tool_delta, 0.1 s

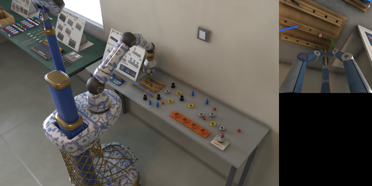R 30 1262 1675, 0 100 8, -58 -7 81, 13, tips 0 -15 147, 13 7 147, -12 7 147. Base. Camera 2099, -3 66 75, 100 4 0

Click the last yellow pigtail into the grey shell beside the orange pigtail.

R500500500500500500493t500504500i496498500m504497500
